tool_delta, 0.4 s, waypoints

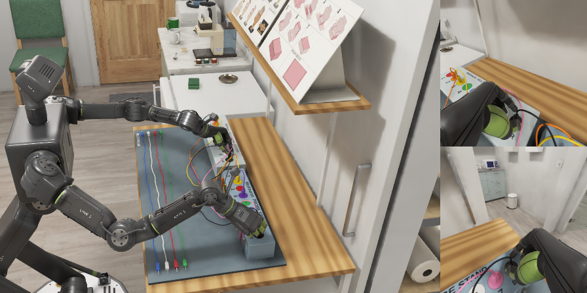R 145 1025 1126, 37 82 44, 76 0 -65, 5, tips 15 33 124, 15 61 125, 7 44 74, -10 41 66, -21 39 59. L 57 1022 1564, 51 82 -26, -46 -1 -89, 5, tips 15 -32 124, 15 -61 126, 6 -44 74, -10 -40 66, -21 -39 60. Base. Camera 1148, 1 54 84, 100 -2 0

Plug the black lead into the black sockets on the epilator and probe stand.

R500500500500500500495t500508500i501493500m500500501r500500500l500500499 L500500500500500500495t501493500i502510499m500500500r500500500l500500500 B500500500
